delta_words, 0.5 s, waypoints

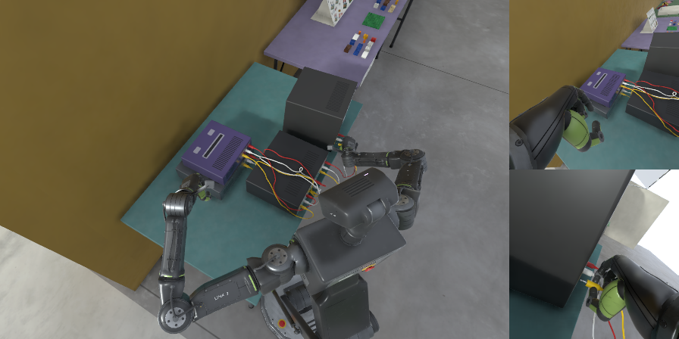R 466 1360 956, -6 91 42, 44 -35 83, 0, tips 18 35 106, 19 56 108, 7 45 62, -10 43 56, -22 42 51. L -171 973 491, 39 91 16, 38 0 -92, 11, tips 18 -29 106, 17 -65 107, 6 -43 74, -10 -40 66, -21 -39 60. Base. Camera 1391, 0 86 51, 100 0 0

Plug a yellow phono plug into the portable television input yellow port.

R left 7 down 1 away 3 close 1t503517491i502484490m500500500r500500500l501499501 L right 0 tipaway 0 open 1t500500500i500500500m500500500r500500499l500500500 B500500500
